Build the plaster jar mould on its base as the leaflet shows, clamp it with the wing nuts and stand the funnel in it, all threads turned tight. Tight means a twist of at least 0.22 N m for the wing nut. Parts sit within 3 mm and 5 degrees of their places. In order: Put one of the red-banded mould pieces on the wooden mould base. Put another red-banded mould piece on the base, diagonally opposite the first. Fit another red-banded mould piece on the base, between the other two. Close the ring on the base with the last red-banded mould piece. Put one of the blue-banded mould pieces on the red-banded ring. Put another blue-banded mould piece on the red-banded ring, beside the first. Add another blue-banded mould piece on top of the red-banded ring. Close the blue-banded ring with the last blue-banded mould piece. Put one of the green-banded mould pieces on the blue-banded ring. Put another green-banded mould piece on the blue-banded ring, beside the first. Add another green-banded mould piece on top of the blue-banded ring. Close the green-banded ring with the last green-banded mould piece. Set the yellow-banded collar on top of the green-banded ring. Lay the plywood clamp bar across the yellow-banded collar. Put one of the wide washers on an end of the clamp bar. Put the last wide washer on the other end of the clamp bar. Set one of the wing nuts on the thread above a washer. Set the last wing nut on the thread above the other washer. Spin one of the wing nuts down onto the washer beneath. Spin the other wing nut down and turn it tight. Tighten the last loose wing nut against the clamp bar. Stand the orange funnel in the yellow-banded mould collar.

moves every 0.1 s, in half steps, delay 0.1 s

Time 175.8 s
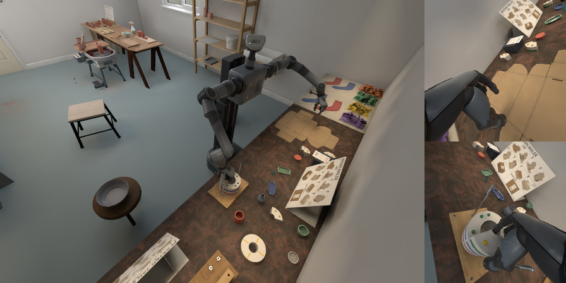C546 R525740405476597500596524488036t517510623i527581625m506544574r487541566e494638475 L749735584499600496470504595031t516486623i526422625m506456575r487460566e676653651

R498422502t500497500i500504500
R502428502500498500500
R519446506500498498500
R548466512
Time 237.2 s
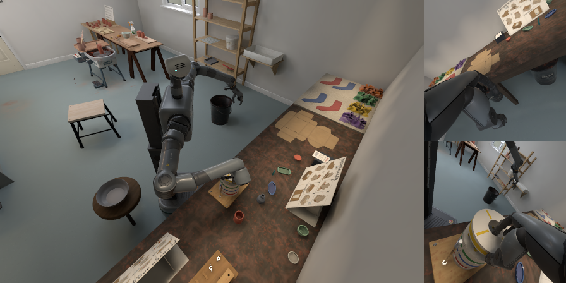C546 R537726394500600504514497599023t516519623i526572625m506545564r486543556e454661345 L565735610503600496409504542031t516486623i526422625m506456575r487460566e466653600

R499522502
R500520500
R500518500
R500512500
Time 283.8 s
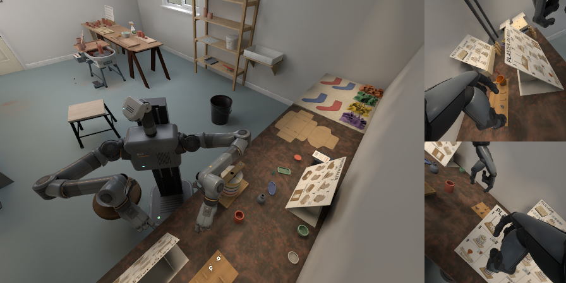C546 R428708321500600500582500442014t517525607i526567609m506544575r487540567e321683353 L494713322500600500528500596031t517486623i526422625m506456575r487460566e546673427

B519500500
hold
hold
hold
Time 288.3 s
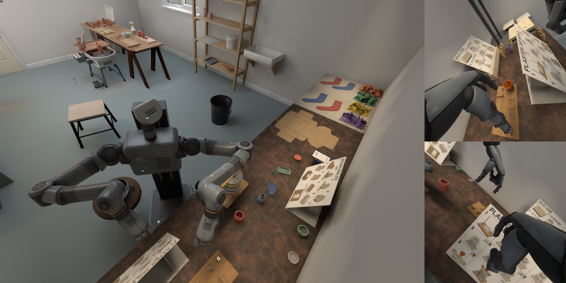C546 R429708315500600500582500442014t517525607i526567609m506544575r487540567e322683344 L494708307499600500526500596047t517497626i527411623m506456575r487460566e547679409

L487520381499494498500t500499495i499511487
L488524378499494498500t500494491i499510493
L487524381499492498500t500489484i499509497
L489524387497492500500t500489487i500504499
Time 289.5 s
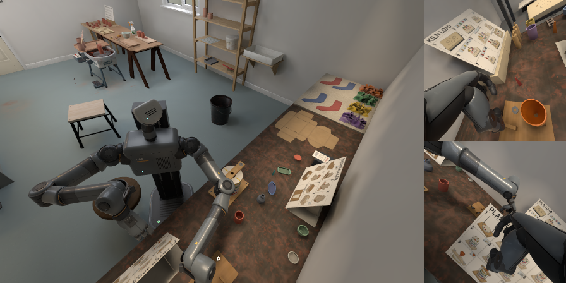C546 R429708315500600500582500442014t517525607i526567609m506544575r487540567e322683344 L489743254500600501513499599017t518478607i526433608m506456575r487460566e520701364

L500598497i500497501m500500501
L502582499
L503558500
L501536502
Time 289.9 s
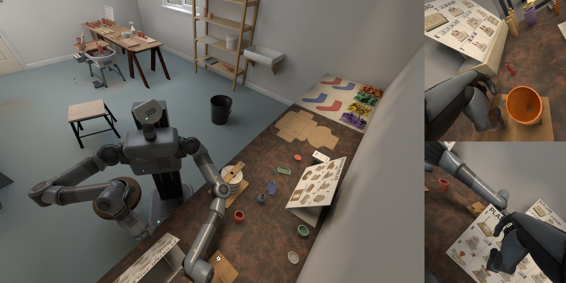C546 R429708315500600500582500442014t517525607i526567609m506544575r487540567e322683344 L489764253500600500511500599017t518477607i526432609m506456575r487460567e515709364

L501516502
L500504500
hold
hold
L498508494
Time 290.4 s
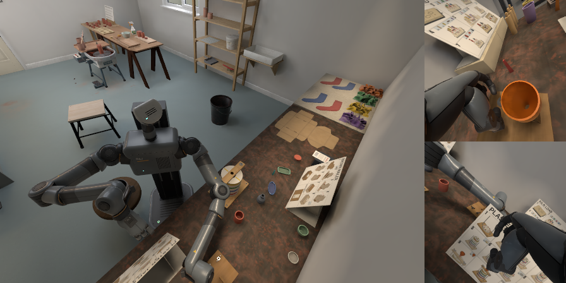C546 R429708315500600500582500442014t517525607i526567609m506544575r487540567e322683344 L489769253500600500511500599017t518477607i526431609m506456575r487460567e514712364

L496518488
L496526491
L498528494
L502524499
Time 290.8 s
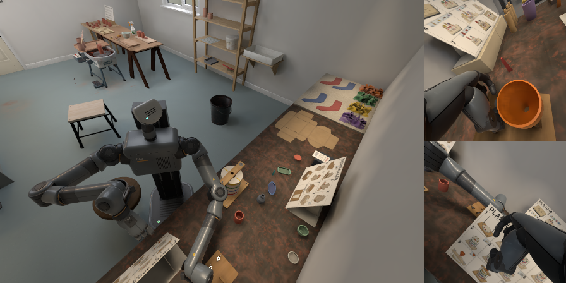C546 R429708315500600500582500442014t517525607i526567609m506544575r487540567e322683344 L489774251500600500511500599017t518477607i526431609m506456575r487460567e511713363

L500516500
L500508500
hold
hold
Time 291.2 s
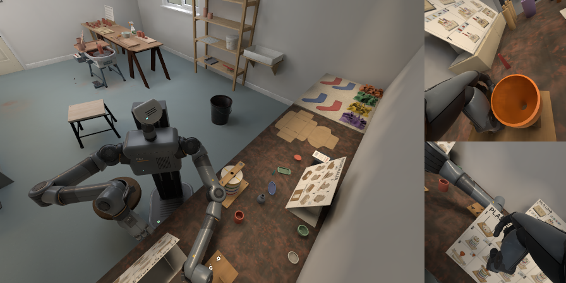C546 R429708315500600500582500442014t517525607i526567609m506544575r487540567e322683344 L489777251500600500511500599017t518477607i526431609m506456575r487460567e509714362

Lt500498500i500503500
Lt500496500i500505500
Lt500496500
Lt500496500i500505500
Li500505500
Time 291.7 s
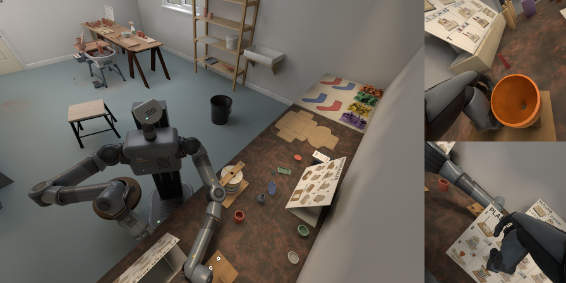C546 R429708315500600500582500442014t517525607i526567609m506544575r487540567e322683344 L489777251500600500511500599011t518473607i526436609m506456575r487460567e509714362

Lt500498500i500505500
Lt500502500i500501500
Lt500499499i500502499m500500498r500500498
L500500500t501497498i500502498m500500497r500500497
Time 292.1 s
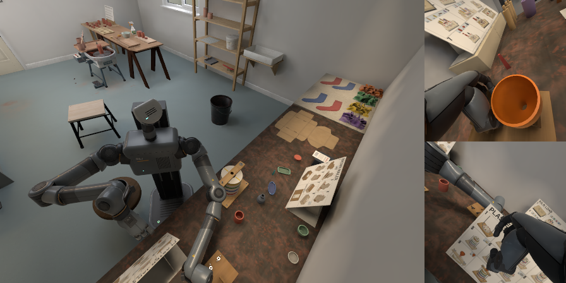C546 R429708315500600500582500442014t517525607i526567609m506544575r487540567e322683344 L489777251500600500511500599009t517473608i525439609m506456575r487460567e509714362

L500492500i500504498m500500497r500500497
L500484500t500497499m500500497r500500497
L500482500m500500497r500500497
L500482500m500500497r500500497
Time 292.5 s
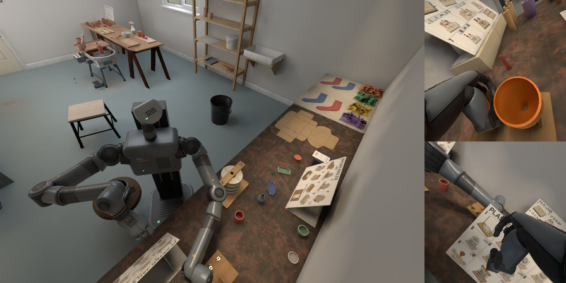C546 R429708315500600500582500442014t517525607i526567609m506544575r487540567e322683344 L489775251500600500511500599008t517471607i525439609m506456571r487460563e510713362

L500488500m500500497r500500497
hold
L498500501m500500497r500499498
hold
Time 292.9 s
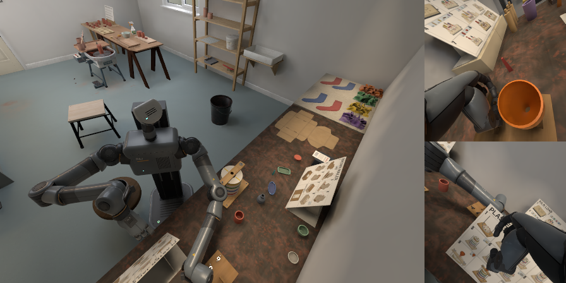C546 R429708315500600500582500442014t517525607i526567609m506544575r487540567e322683344 L489773251500600500511500599008t517471608i525439609m506456568r487460559e511713362

L500498500
R500492500e500492500 L500492500e502488499
R500478500e500478500 L500478500e502474499
R500464500e500466500 L500464500e500464500
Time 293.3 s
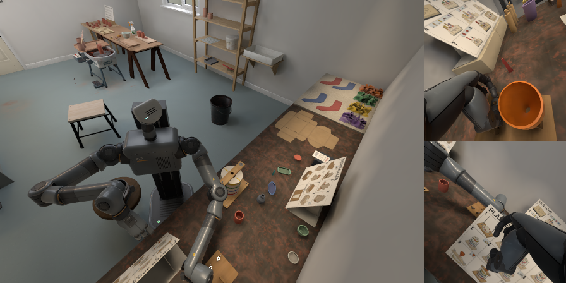C546 R429707315500600500582500442014t517525607i526567609m506544575r487540567e322682344 L489771251500600500511500599008t517471608i525439609m506456566r487459559e511712362

R500454503e500458500 L501454502e502458499
R500448503e502456499 L500448503e503456500
R500450500e502454499 L500450500e503454500
R500458500e500458500 L500458500e500458500
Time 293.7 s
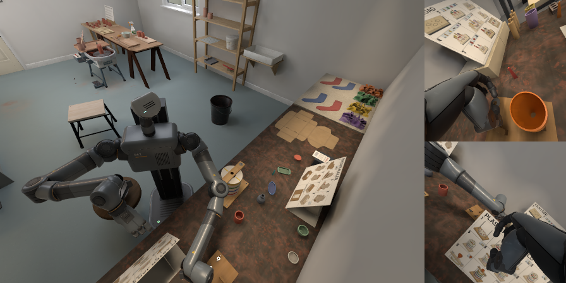C546 R429696315500600500582500442014t517525607i526567609m506544575r487540567e322673344 L489761251500600500511500599008t517471608i525439609m506456566r487459558e512703362

R500462500e500460500 L500462500e500460500
R500462500e500462500 L500464500e500462500
R500462500e500464500 L500462500e500464500
R500462500e500464500 L501462502e500464500
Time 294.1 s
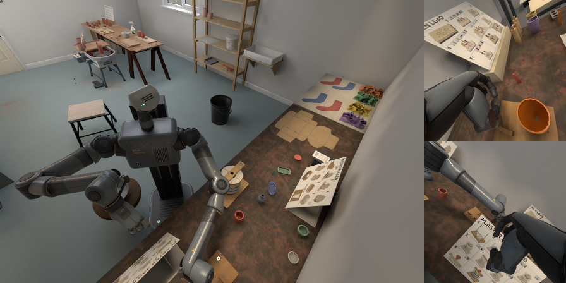C546 R429688315500600500582500442014t517525607i526567609m506544575r487540567e322664344 L489753251500600500511500599008t517471608i525439609m506456566r487459558e512694362

R500462500e500462500 L500462500e498462501
R500464500e498460501 L500464500e497460500
R500470500e498462501 L500470500e497460500
R500482500e498476501 L500482500e497474500
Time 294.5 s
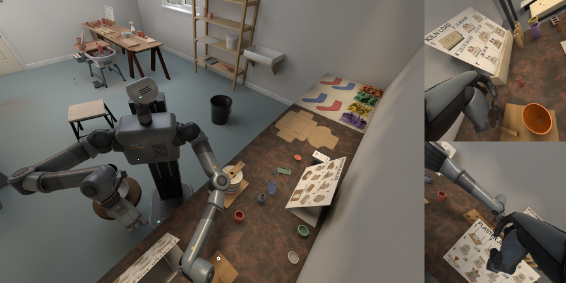C546 R429679315500600500582500442014t517525607i526567609m506544575r487540567e322656344 L489744251500600500511500599008t517471608i525439609m506456566r487459558e511685362

hold
hold
R500500500 L500500500
hold
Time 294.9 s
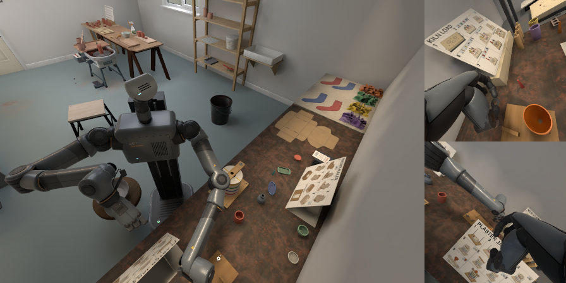C546 R429678315500600500582500442014t517525607i526567609m506544575r487540567e322653344 L489743251500600500511500599008t517471608i525439609m506456566r487459558e511682362

hold
L501486504500502500500
L502474513500506500500
L509466536500514500500
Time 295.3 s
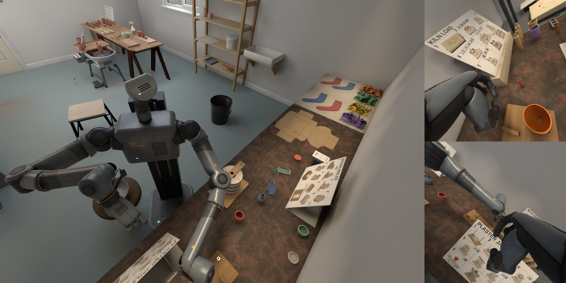C546 R429678315500600500582500442014t517525607i526567609m506544575r487540567e322653344 L489741252500600500512500599008t517471608i525439609m506456566r487459558e512682363

L513462562500524500500
L520458589500536500500
L526462610501546502500
L527468622501554502500
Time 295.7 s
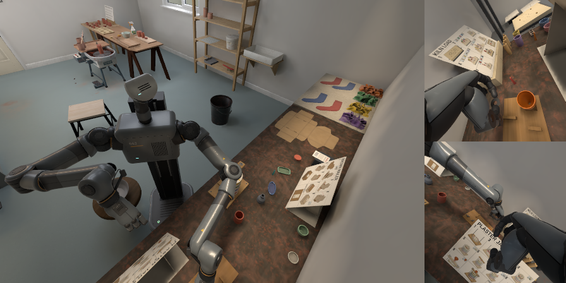C546 R429678315500600500582500442014t517525607i526567609m506544575r487540567e322653345 L491734264501600499529501596008t517471608i525439609m506456566r487459558e526679373

L526472627503562500500
L527474629503568500500t502497498r500499499
L526474627503572500500
L525476626503574500500e532454568
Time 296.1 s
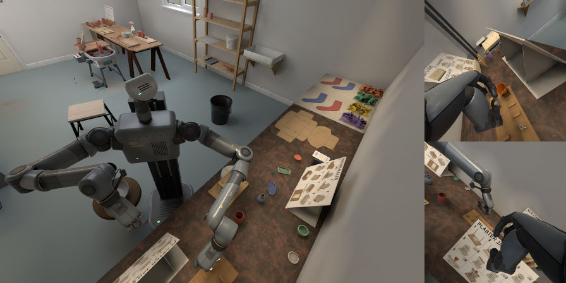C546 R429678315500600500582500442014t517525607i526567609m506544575r487540567e322653344 L498727295501600499572500569008t517471608i525439609m506456566r487458558e541671393

L525476623503574500500
L527476622503572500500
L525476623503572500500
L526476624503574500500
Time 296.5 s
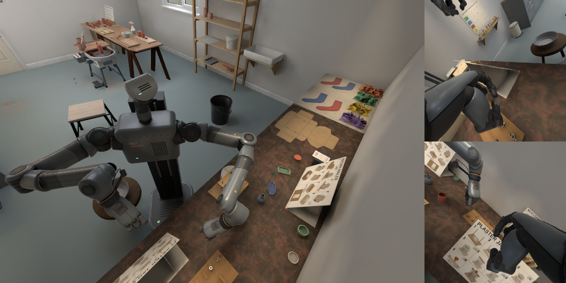C546 R429678315500600500582500442014t517525607i526567609m506544575r487540567e322653344 L504722322501600498598500521008t518471608i525439609m506456566r487458558e547662408

L528476626504574499500
L527476629504570499500
L528474630503566500500
L527474629503560500500
